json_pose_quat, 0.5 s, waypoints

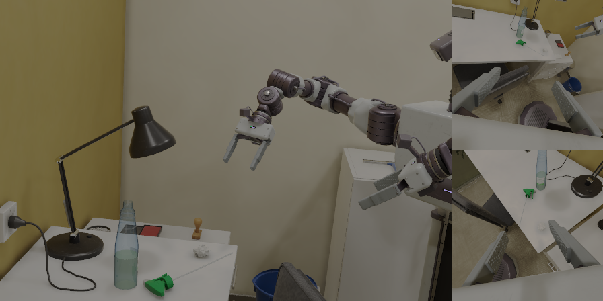R 396 -471 1035, 66 21 -72, 34 -94 4, 80. L 488 71 1131, 25 -75 -61, -92 -38 9, 104. Camera 1583 832 1575, -63 -73 -28, -77 64 7
{"right": {"position": [0.396, -0.471, 1.035], "rotation": [0.046, -0.912, -0.168, -0.371], "gripper": 0.080}, "left": {"position": [0.488, 0.071, 1.131], "rotation": [0.279, 0.756, -0.484, 0.342], "gripper": 0.104}}

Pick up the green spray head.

{"right": {"position": [0.496, -0.430, 0.939], "rotation": [-0.011, -0.948, -0.091, -0.305], "gripper": 0.060}, "left": {"rotation": [0.280, 0.755, -0.484, 0.342]}}
